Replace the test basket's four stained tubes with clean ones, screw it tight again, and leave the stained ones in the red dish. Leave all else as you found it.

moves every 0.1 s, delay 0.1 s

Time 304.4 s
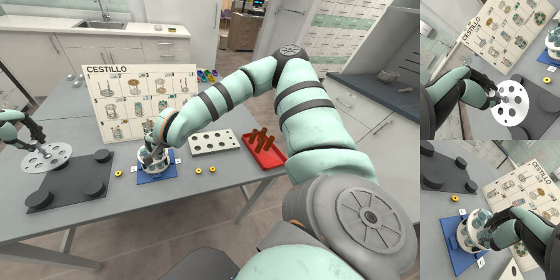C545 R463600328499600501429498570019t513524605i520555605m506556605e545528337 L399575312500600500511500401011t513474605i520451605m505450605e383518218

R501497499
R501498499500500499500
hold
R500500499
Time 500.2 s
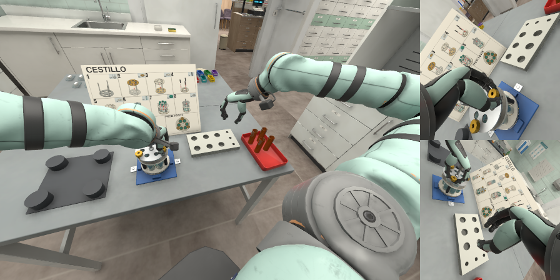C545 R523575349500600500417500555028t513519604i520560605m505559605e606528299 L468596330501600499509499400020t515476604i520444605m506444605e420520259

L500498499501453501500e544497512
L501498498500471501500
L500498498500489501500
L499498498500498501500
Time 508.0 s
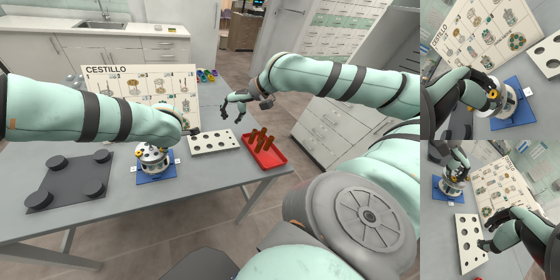C545 R523575349500600500417500555028t513519604i520560605m505559605e605528299 L468596331501600500558500419021t513478605i521444605m505444605e435516263

hold
L500498498i499499500
Lt500497500i499503500m500503500
Lt500495500i500505500m500505500
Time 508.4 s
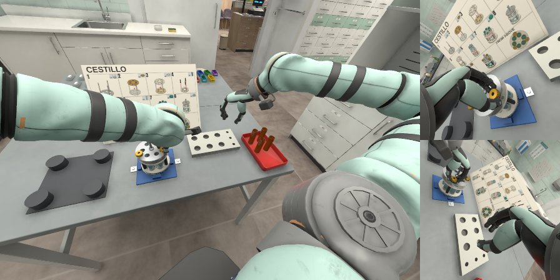C545 R523575349500600500417500555028t513519604i520560605m505559605e606528299 L468596331500600500560500420022t513478605i520444605m506443605e436516263

L500499499m500505500
L500499499500501500500t500497499i500501499m500501499
L500499498500505500500t501492498i499502499m500502499
L500499498500522500500t501488497i499503499m499504498
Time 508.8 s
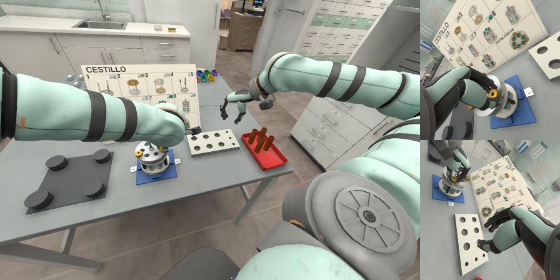C545 R523575349500600500417500555028t513519604i520560605m505559605e606528299 L468596331500600500559500420017t513476605i520447605m506446606e436516263

L499499498500540499500t501490497i499504499
L498498498500549499500t500489497i499505499m500506498
L498499499500551500500
L499499499500551500500
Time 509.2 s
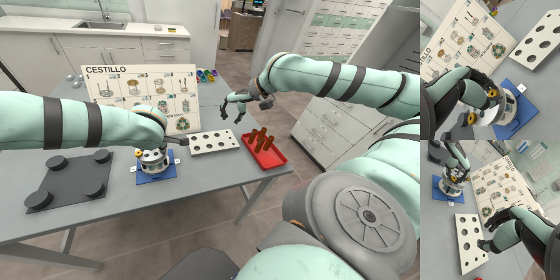C545 R523575349500600500417500555028t513519604i520560605m505559605e606528300 L468596331500600500512500401015t514474604i520447605m505446605e420521261

L499498499500551499500
L499499500500551499500
L499499500501551499500
L499499500500551499500
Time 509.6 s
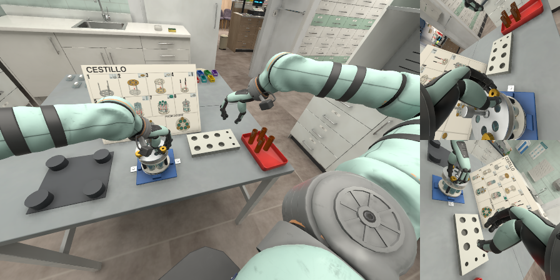C545 R523575349500600500417500555028t513519604i520560605m505559605e606528299 L468596331499600499440499420015t514474605i520447605m505447605e407536258

L500499499500548499500
L501499499500531498500t498489496
hold
L500498498
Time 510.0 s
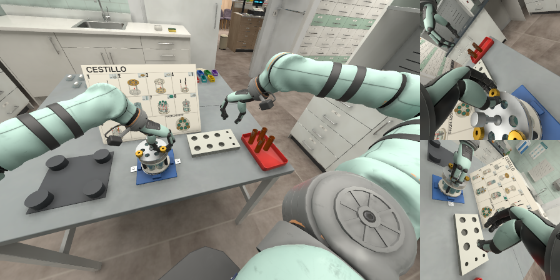C545 R523575349500600500417500555028t513519604i520560605m505559605e606528299 L468596331500600500404500472015t514474605i520446605m505447605e412551262

hold
hold
Lt499495499i500503499m500502499
L500498499500495500500t500499500i500501500m500501500
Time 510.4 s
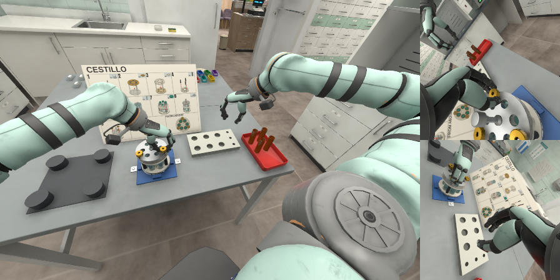C545 R523574349500600500417500555028t513519604i520560605m505559605e606528299 L468596331500600500404500474015t514474604i520447605m505447605e412552262

L500498499500477501500t500501500i500499500m500499500
L500499498500459501500t500501500i500498500m500498500e482471488
L500499498501451500500t500501500i500497500m500497500
L500498498501450499500
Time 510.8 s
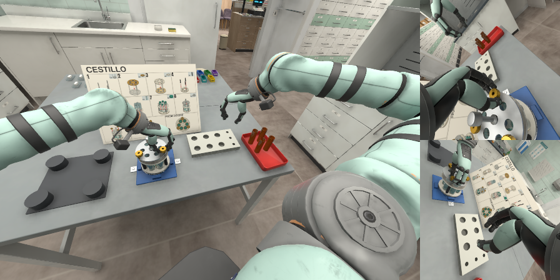C545 R523575349500600500417500555028t513519604i520560605m505559605e606528299 L468596331499600499418499443019t514477605i520445605m505446605e408545259

L501498497500450499500
L501498498500450500500
L500497499501449500500
L500497499501449501500t499501500
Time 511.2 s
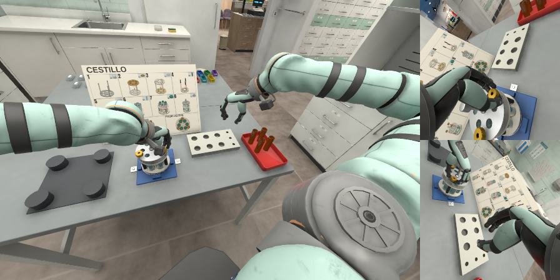C545 R523575349500600500417500555028t513519604i520560605m505559605e606528299 L468597331500600499480499402022t514477605i520443606m505443605e415524259

L500498499500449501500
L500498499500452501500e546494511
L500498498500470502500e527503508
hold
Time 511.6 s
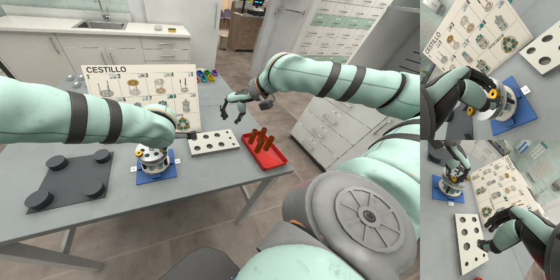C545 R523575349500600500417500555028t513519604i520560605m505559605e606528299 L468596331501600500552499415022t513478605i520443606m505443605e434516263

hold
hold
hold
L501498499
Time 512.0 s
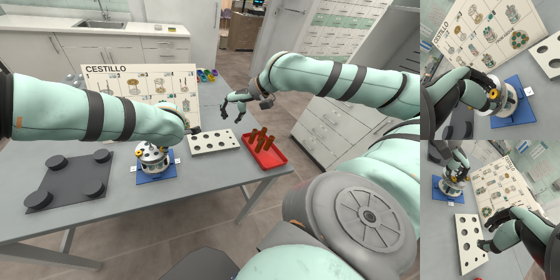C545 R523574349500600500417500555028t513519604i520560605m505559605e606528299 L468596330500600500560500420022t513478605i520443606m505443605e436517263

Lt500495500i500506500m500505500
hold
Lt500497499i500502499m500501499
Lt500494498i499501499m500502499
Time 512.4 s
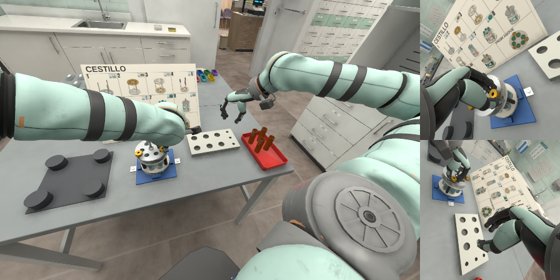C545 R523574349500600500417500555028t513519604i520560605m505559605e606528299 L468596331500600500560500420017t513476605i520447606m506446606e436517263

L500499498500512500500t500490497i499503498m500504498
L500499498500533500500t500492498i499503499m500503499
L499499498500546499500
L498499498500551499500t500493498i500503499m500504498e451522488
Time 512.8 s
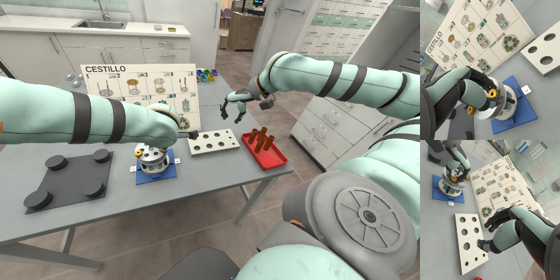C545 R523574349500600500417500555028t513519604i520560605m505559605e605528299 L468596331499600499540500408016t513474604i520447605m506445605e429518262

L498499499500551499500t500492498i500504499m500505498
L499499499501551499500t499490497
L499498499501551499500
L499498500500551499500
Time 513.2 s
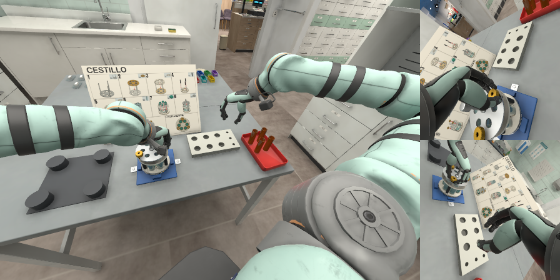C545 R523575349500600500417500555028t513519604i520560605m505559605e606528300 L468597331499600499464499407015t514474604i520447605m506446605e411529258

L499498500500551499500
L499498500500551499500
L500499500500540498500
L501499499500520498500
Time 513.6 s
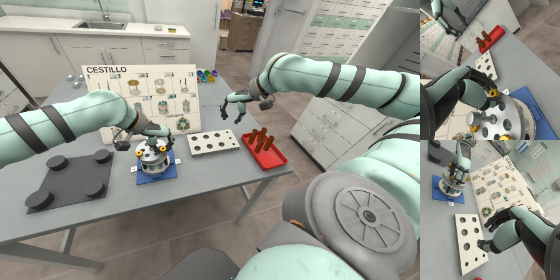C545 R523575349500600500417500555028t513519604i520560605m505559605e606528300 L468596331499600500409499458015t515474604i520447605m506446605e410549261

hold
Lt497491497
hold
hold
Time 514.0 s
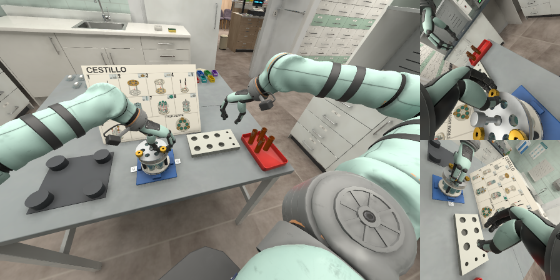C545 R523575349500600500417500555028t513519604i520560605m505559605e606528299 L468596331500600500403500474015t514474604i520447605m506446605e412552262

Le503508502
Le504517501
Le505521501
Lt499495499i499502500m500503499e505518501
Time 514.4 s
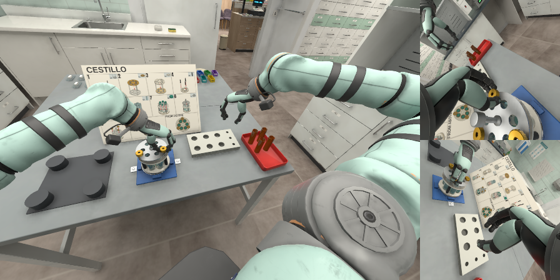C545 R523575349500600500417500555028t513519604i520560605m505559605e606528299 L468596331500600500403500474015t514474604i520447605m506446605e413555262

L500498499500499500500t500499500i500501500m500501500
L500498499500488501500t500501500i500499500m500499500
L500498499500469501500t500501500i500498500m500498500
L500499498501455500500
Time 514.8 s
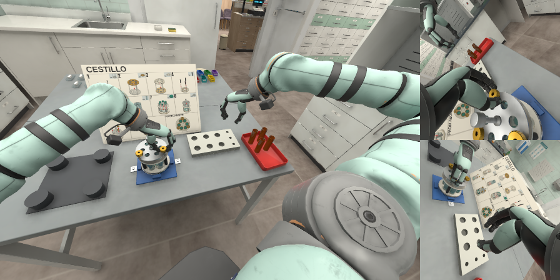C545 R523574349500600500417500555028t513519604i520560605m505559605e606528299 L468596331500600500406500467018t514476605i521446605m506445605e412559261

L500498498501450500500m500499500
L501498497500450499500e495476498
L501498498500450499500
L501498499500449500500
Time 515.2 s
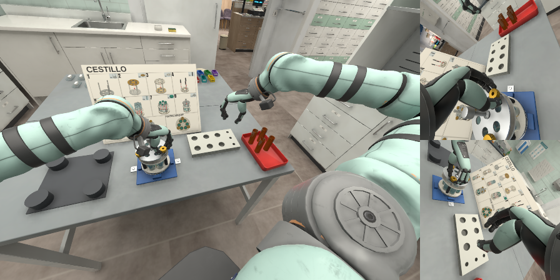C545 R523574349500600500417500555028t513519604i520560605m505559605e606528299 L468596331499600499451499413020t514477604i520445605m506444605e405550258

L501498499501449500500t500501500
L500498499501449500500
L499498499500449501500
L500498499500459501500i500499500
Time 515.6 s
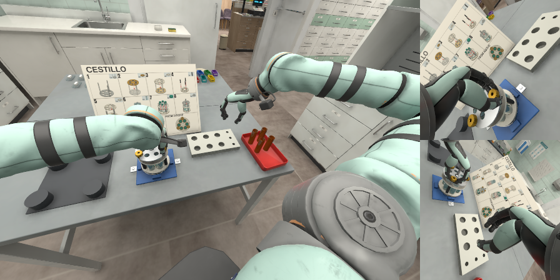C545 R523575349500600500417500555028t513519604i520560605m505559605e606528299 L468596331501600500526500403020t514477604i520445605m506444605e415540263

L500498498500479501500t499500500
L499498498500494501500t499501500i500499500
hold
hold
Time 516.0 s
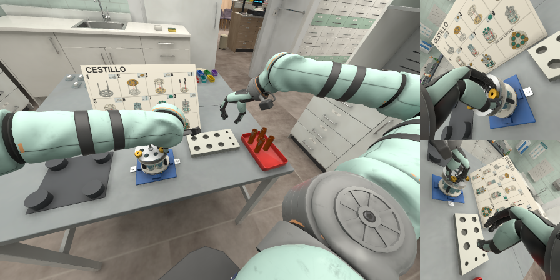C545 R523575349500600500417500555028t513519604i520560605m505559605e606528299 L468596331500600500560500420021t513477604i520444605m506444605e424535266

hold
L501498499t500498500i500502500m500502500
Lt500495500i500505500m500504500
L500499498500501500500m500504500
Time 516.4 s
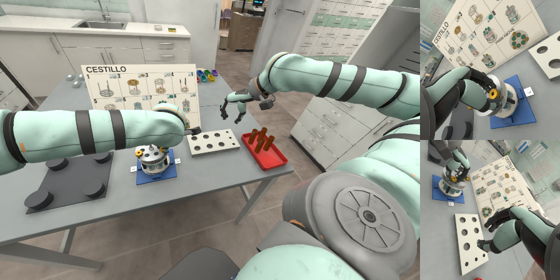C545 R523575349500600500417500555028t513519604i520560605m505559605e606528299 L468596331500600500560500420021t513478604i520444605m506444605e424535266

L500499498500505500500t500497499i499500499m499501499
L500499498500522500500t500494498i499501499m499503499
L499499498500540500500t500492497i499503499m500504498
L499498498500549499500
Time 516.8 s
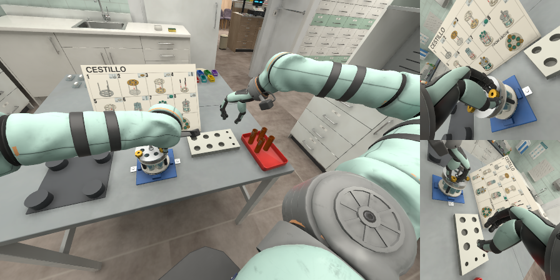C545 R523575349500600500417500555028t513519604i520560605m505559605e606528299 L468596331500600500547500412017t513475604i520446605m505445605e420537265

L499499498500551499500t500492498
L499499499500551500500
L499498499500551500500i499504499
L499498499500551499500t499492498
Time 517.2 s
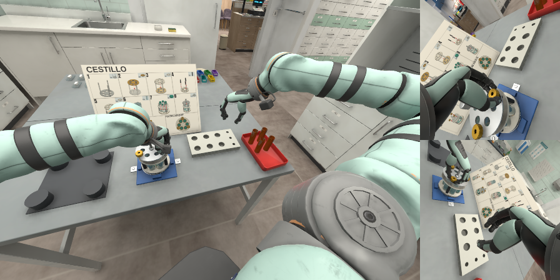C545 R523574349500600500417500555028t513519604i520560605m505559605e606528299 L468596331499600499473499404016t514474604i520447605m506446605e407547259

L499499500500551499500
L499499500500551499500
L500498499500547498500
L501498499500529498500
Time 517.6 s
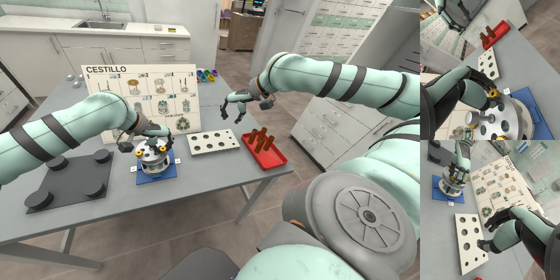C545 R523574349500600500417500555028t513519604i520560605m505559605e606528300 L468596331499600500414499450016t514474604i520447605m506446605e409557260

L501498499500511499500
hold
hold
hold
